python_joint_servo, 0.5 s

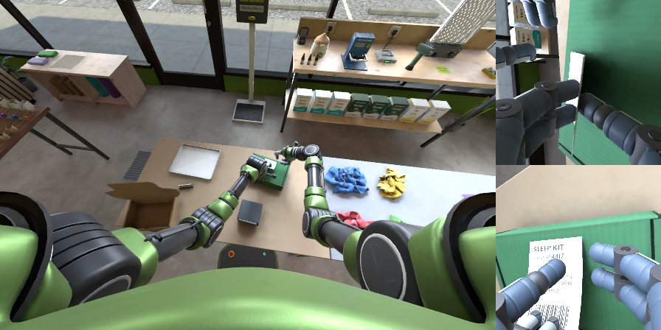R joints 11 14 70 60 -68 87, 628 -194 946, 26 24 -93, -40 -85 -33, 20, tips 0 -19 145, 12 18 146, -12 18 147. L joints -33 16 68 6 -74 4, 582 -117 937, 63 -42 -65, -61 23 -75, 0, tips 0 7 144, 12 -6 146, -12 -7 146. Torso joints 817. Base. Head 0 60. Camera 101 -2 1805, 49 0 -87, 0 -100 0
right.servo_j([0.184, 0.248, 1.223, 1.041, -1.190, 1.527])
right.gripper.move(0.020)
right.move_thumb(0.000, -0.019, 0.145)
right.move_index(0.012, 0.018, 0.146)
right.move_middle(-0.012, 0.018, 0.147)
left.servo_j([-0.573, 0.280, 1.189, 0.100, -1.295, 0.071])
left.gripper.move(0.000)
left.move_thumb(0.000, 0.007, 0.144)
left.move_index(0.012, -0.006, 0.146)
left.move_middle(-0.012, -0.007, 0.146)
torso.move(0.817)
base.move(0.000, 0.000, 0.000)
head.move(0.002, 1.051)

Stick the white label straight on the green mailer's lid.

right.servo_j([-0.071, 0.329, 1.100, 0.524, -0.846, 2.261])
right.gripper.move(0.019)
right.move_thumb(0.000, -0.019, 0.146)
right.move_index(0.012, 0.018, 0.147)
left.servo_j([-0.576, 0.288, 1.109, 0.111, -1.290, 0.071])
left.move_thumb(0.000, 0.002, 0.143)
left.move_index(0.012, 0.001, 0.143)
left.move_middle(-0.012, -0.001, 0.143)
